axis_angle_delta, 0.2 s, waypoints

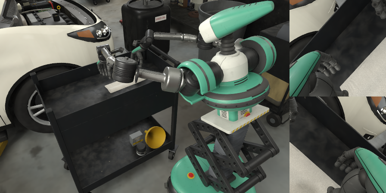R 640 184 844, -18 11 -98, 96 23 -15, 48, tips 15 15 124, 21 78 125, 4 79 125, -13 79 122, -27 81 110. L 634 389 842, -18 3 -98, -96 22 18, 48, tips 15 -15 125, 21 -79 125, 4 -78 125, -13 -79 122, -27 -81 109. Camera -521 812 1630, 67 -39 -63, -53 -85 -3

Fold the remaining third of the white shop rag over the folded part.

right position: -1.9 -0.7 3.6; rotation: -0.13 -0.80 -0.59 0.1; gripper: 4.8; thumb: 0.0 0.0 0.0; index: 0.0 0.0 0.0; middle: 0.0 0.0 0.0; ring: 0.0 0.0 0.0; little: 0.0 0.0 0.0
left position: -2.0 0.6 3.6; rotation: 0.58 -0.76 0.28 0.1; gripper: 4.9; thumb: 0.0 0.0 0.0; index: 0.0 -0.1 0.0; middle: 0.0 0.0 0.0; ring: 0.0 0.0 0.0; little: 0.0 0.0 0.0
